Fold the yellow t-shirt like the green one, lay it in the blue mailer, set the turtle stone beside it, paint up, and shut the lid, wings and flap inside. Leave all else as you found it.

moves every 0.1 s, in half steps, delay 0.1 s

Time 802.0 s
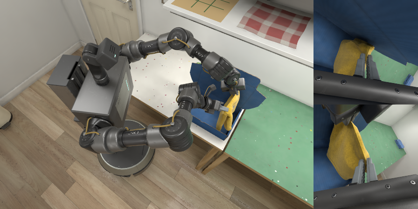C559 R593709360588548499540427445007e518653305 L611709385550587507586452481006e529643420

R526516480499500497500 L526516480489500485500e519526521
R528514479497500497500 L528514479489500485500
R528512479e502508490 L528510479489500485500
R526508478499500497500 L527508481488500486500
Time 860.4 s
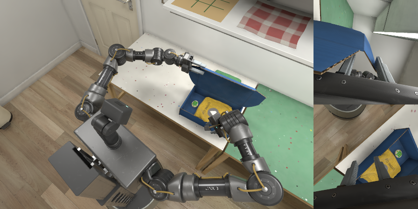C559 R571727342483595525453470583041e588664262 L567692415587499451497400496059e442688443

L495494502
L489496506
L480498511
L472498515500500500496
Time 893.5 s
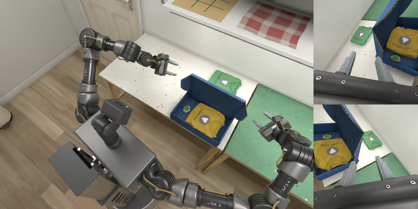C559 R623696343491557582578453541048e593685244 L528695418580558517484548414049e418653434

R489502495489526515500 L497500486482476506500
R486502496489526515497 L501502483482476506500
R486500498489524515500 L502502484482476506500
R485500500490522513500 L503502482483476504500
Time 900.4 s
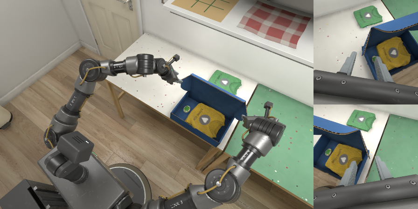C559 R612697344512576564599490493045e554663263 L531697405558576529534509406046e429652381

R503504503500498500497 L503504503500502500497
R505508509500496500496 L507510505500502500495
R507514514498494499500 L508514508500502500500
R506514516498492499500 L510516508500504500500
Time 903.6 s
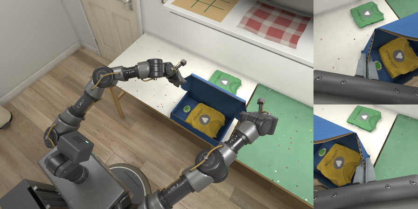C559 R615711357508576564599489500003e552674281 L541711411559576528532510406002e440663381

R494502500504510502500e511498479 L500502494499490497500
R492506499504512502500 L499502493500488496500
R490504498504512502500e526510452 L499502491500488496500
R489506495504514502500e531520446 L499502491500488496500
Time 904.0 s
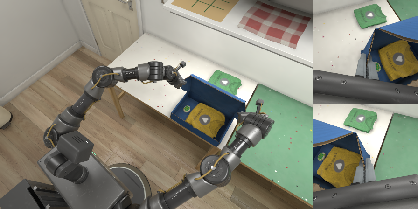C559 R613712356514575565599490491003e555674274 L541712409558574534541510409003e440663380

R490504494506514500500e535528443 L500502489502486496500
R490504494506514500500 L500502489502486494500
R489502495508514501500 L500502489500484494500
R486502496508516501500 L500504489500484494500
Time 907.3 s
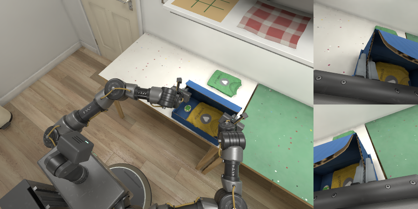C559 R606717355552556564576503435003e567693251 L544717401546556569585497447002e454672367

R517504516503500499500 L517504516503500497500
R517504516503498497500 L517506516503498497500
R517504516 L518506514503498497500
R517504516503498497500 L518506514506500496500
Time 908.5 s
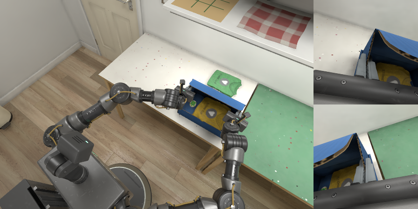C559 R613721361555543572578504438003e568701250 L550721406550542576585496447003e457682369

R492510492509500495500 L494514493507500494500e498518514
R494512493509500495500 L494514493507500494500e499520513
R494510493507500494500 L494514493507500494500e499522513
R494512493507500494500 L494514493507500494500e500522511
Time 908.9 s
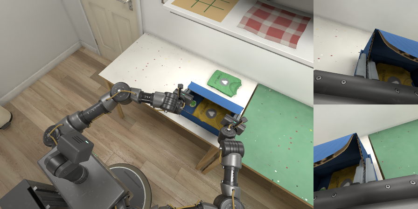C559 R612723360557536574578504438003e569706245 L549723404551536578584496447002e457686371

R494512493507500494500 L494514493507500494500e501520509
R494512493509500495500 L494514493507500494500e501522509
R494512493507500494500 L494514493507500494500e500526511
R494512493507500494500 L496514494507500494500e501526509
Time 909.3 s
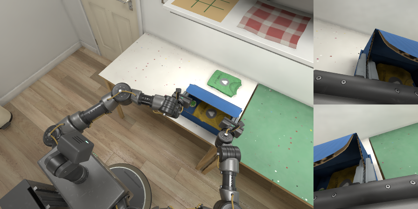C559 R611725358558529576578505438003e569710240 L548725403553529580584496446002e457690373

R495512496506500496500 L496514494507500494500e501524507
R495512496506500496500 L496514494507500494500e500524506
R495512496507500494500 L496514494507500494500e500526506
R495514496507500494500 L496514494507500494500e500526506
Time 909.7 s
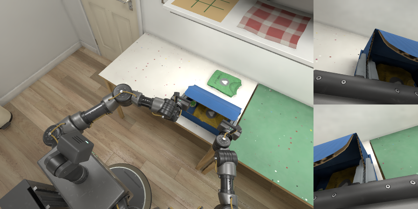C559 R610728357560522577579505438003e569714237 L547728402554521582584495446002e457695375

R495512496506500496500 L495512496507500494500e499524508
R495512496506500496500 L495514496507500494500e499526508
R495512496506500496500 L495512496507500494500e497524507
R497512497506500496500 L497512497504500495500e498520506
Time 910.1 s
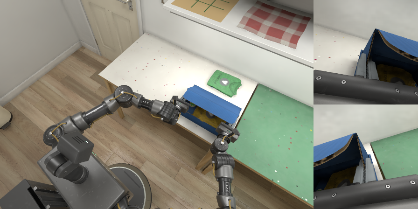C559 R609730356560515578579505439003e569717236 L546730401554515583584495446002e456700376

R497512497506500496500 L497512497504500495500e497522507
R497510497506500496500 L497512497504500495500e497522507
R497510497506500496500 L496512498504500495500e497518507
R497510497506500496500 L496510498504500495500e498514506
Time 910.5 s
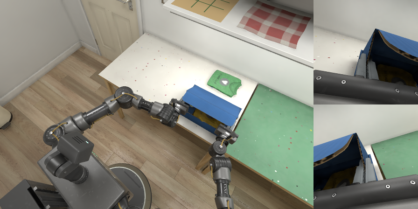C559 R609732355561508579579506439003e569721235 L546733400555508583584495445002e456704377

R497510497504500495500 L497510497503500497500e498514506
R498508499503500497500 L498510499503500497500e497514507
R498508499505500498500 L498510499503500497500e498512506
R498508499 L498508499503500497500e498510506
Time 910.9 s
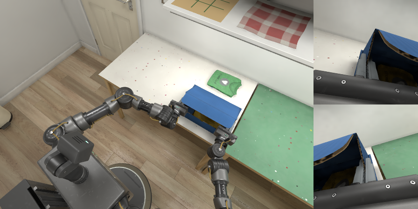C559 R608734355561503579579506439003e568724234 L546734399555503583583495445002e455706378

R498506499503500499500 L498508499502500496500e497508503
R498504499 Le498506504
R498502499500500500500
hold
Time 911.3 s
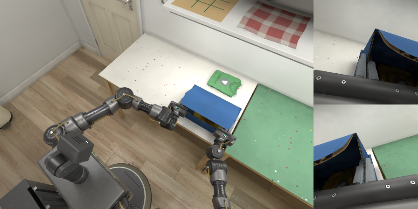C559 R608735354561501579579506439003e568725234 L545735399555501583583494445002e455707379

hold
hold
L500502500500500500520
hold
hold
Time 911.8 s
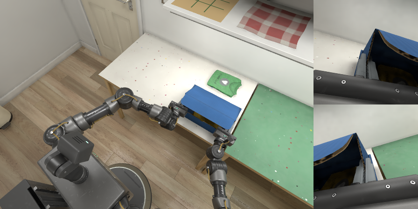C559 R608735354561501579579506439003e568725234 L545735399555501583583495445006e455708379

hold
hold
hold
L495498496
L489500480
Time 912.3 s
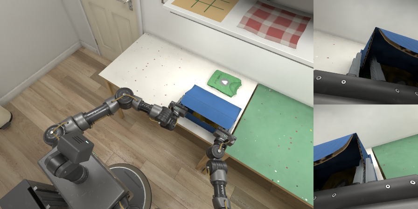C559 R608735354561502579579506439003e568725234 L545735399555501583583494445022e455708379

L480500466e488544514
L476500460e484554517
L474498463e484550513
L477498471500500500500
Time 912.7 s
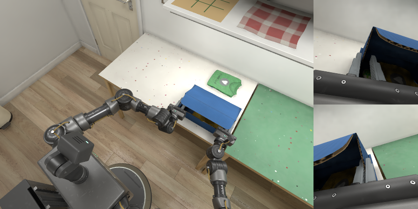C559 R608735354561502579579506439003e568725234 L541735392555502583583494445022e452718382

L482498482499502502500
L484498496500508504500
L486496507500514506500
L485494515499518508500
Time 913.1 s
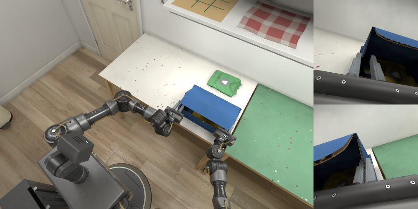C559 R608735354561502579579506439003e568725234 L537735389560504580580496440022e449720386

L481492520496520509500
L477490525496520509500
L475488529498520510500e445440555
L477486529497520512500e443428550
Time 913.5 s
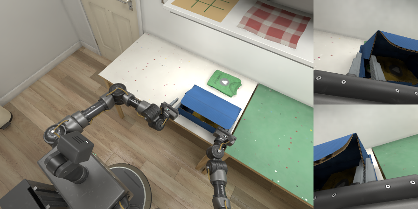C559 R608735354561502579579506439003e568725234 L533733393569509572572500431022e439711396

L480486526495522511500e441412543
L486486522495524511500
L495486517497524512500
L503484514496524514500
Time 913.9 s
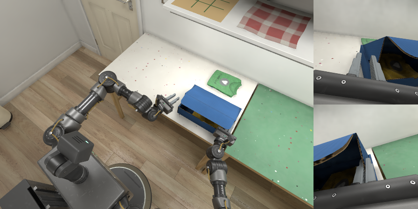C559 R608735354561502579579506439003e568725234 L530730399579517558559504419022e428691402

L509482510496524514500
L510480508497524512500
L511478509495524511500e464464509
L512476507495524511500e467466506
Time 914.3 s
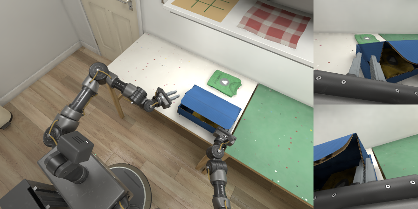C559 R608735354561502579579506439003e568725234 L532727400585524546546506411022e421681404

L512474507497524512500e472474506
L514476508497526512500
L514480508496524514500
L514480508497524512500
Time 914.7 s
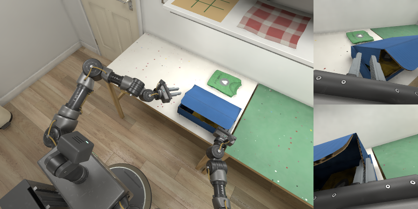C559 R608735354561502579579506439003e568725234 L535722402590534528527507404022e415677405

L514482508497524512500
L515490511495524511500
L517494511495522511500
L520498510497522512500
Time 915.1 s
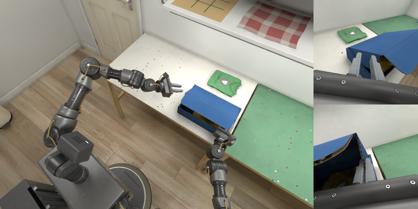C559 R608735354561502579579506439003e568725234 L538719404590542512510506401022e415676405

L524498510497522512500
L532500511498522510500
L537502511496522509500
L539502510496520509500
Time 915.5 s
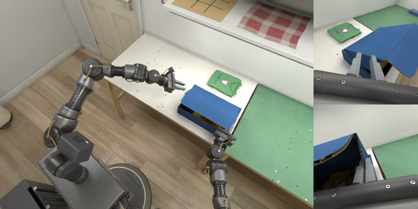C559 R608735354561502579579505439003e568725234 L543719406588548499496505400022e421678403

L538500507498518510500
L538500503498518510500
L538500498499518508500
L533502494497516507500
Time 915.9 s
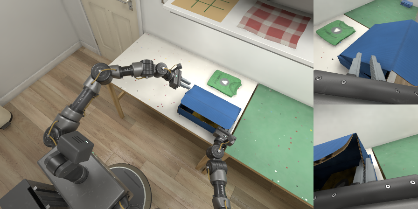C559 R608735354561502579579505439003e568725234 L552719407582555484480502402022e433680396

L526504489497514507500
L521508485
L520514482
L517524481500500500500
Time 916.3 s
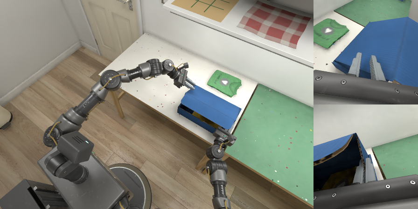C559 R608735354561502579579505439003e568725234 L557720405579557478474500404022e442684389

L514526482
L507516488
hold
R499500502
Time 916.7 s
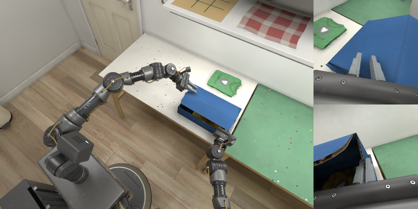C559 R608735354561501579579506439003e568725234 L559724402579557478474500404022e443685389

hold
R499500502500500500520
hold
hold
L501502498
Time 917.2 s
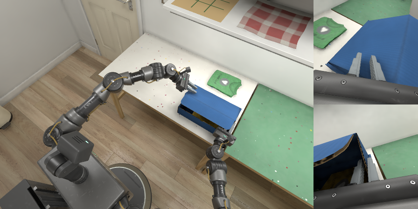C559 R608735354561501579579506439023e568725235 L559724402579557478474500404022e443685389

hold
R497500492
R492500484
R488500478
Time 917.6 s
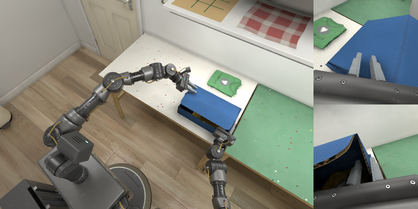C559 R607735353561501579579506439023e568725233 L559724402579557478474500404022e443685389

R486498477e500492478
R482498475
R479498472
R477502471
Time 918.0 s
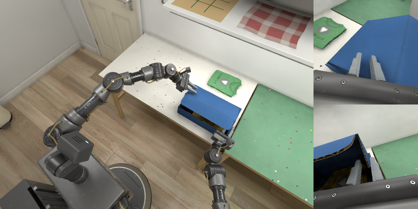C559 R603735348561501579579506439023e568724228 L559724402579557478474500404022e443685389

R475500470
R473498471
R472498469499500502500
R466498467497498501500
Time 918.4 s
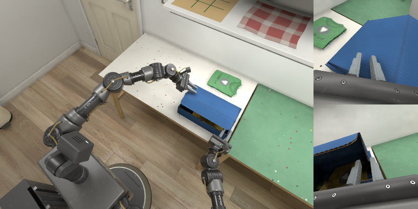C559 R597735340561502579579506439023e567724222 L559724402579557478474500404022e443685389

R461496464
R457494467498496499500e495492470
R456494471497496501500e496486472
R458492482497496501500
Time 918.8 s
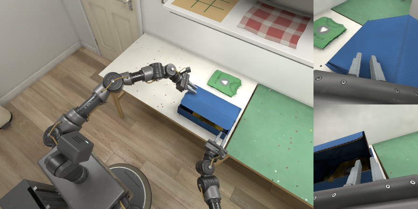C559 R589734334559504581580505441023e566722215 L559724402579557478474500404022e443685389

R460492497496496500500
R464490509496496500500
R464486518496496500500 L500502500
R461482525495496502500 L501504498
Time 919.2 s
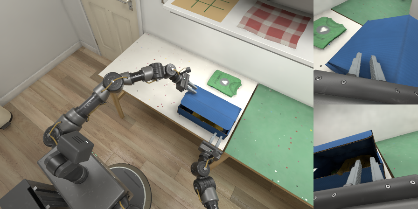C559 R582732335557506582582504443023e566721215 L559724402579557478474500404022e443685389

R458478528495494502500 L499506497
R455478531495494502500 L497508497
R454480533493494501500 L497510497
R456484534493494501500 L497510497
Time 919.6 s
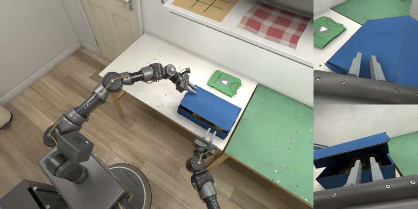C559 R572727341554510584584502446023e568718222 L558725401579557478474500404022e442686390

R458488533496494500500e508472542 L498512495
R458492533496496500500e510476543 L498512495
R461496531496496500500 L498512495
R465496531 L497512497
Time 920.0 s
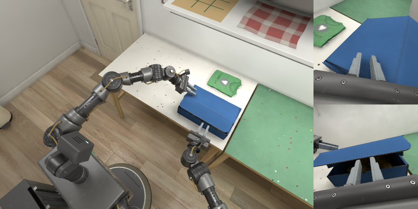C559 R563725349550513585586501449023e569714231 L558727400579557478474500404022e441686391

R467498532497498501500 L497512497
R467498532497498501500 L497512497e497494503
R468498535497498501500 L497512497e497494503
R471500533497498501500 L497510497e497496503
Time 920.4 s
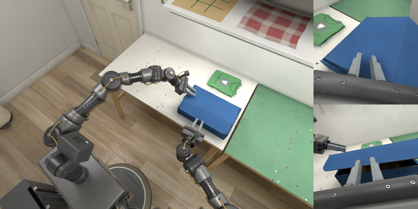C559 R556725355549515586587500450023e569711241 L557729400579557478474500403022e440686392

R474500532497498501500 L497508497e501502503
R474500532497498501500
R476500531497498501500e495478550 L498504499
R480500528e492480544
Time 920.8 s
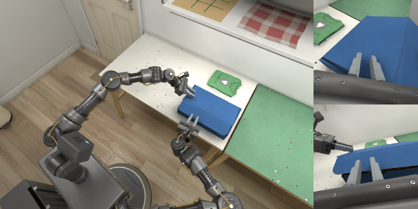C559 R551724361548516586587500451023e568707252 L557730399579557478474500404022e440686392

R480500526497498501500e492486540 L500502500
R483500525e491490537
R484502522e493494534
R489502515
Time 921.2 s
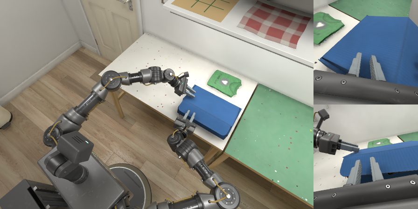C559 R548725366547517586588500452023e567704259 L557730399579557478474500404023e440686392

hold
hold
hold
R500504500
R500508500
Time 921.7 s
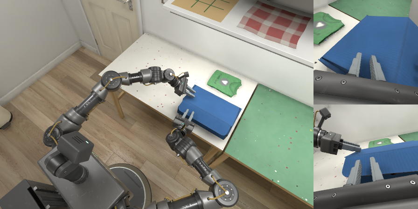C559 R547725367547517586588500452023e566704261 L557730399579557478474500404023e440686392

R502512501
R502512501
R501514503
R499514502
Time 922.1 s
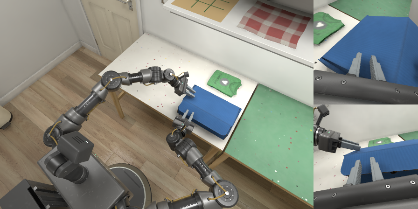C559 R547727367547517586588500452023e567706260 L557730399579557478474500404022e440686392

R501514503
R503514503
R504518506
R504516506
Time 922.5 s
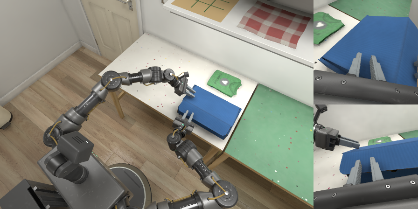C559 R548730368547517586588500452023e567708259 L557731399579557478474500404023e440686392

R503516508500498500500
R505516509
R507514509
R507512509
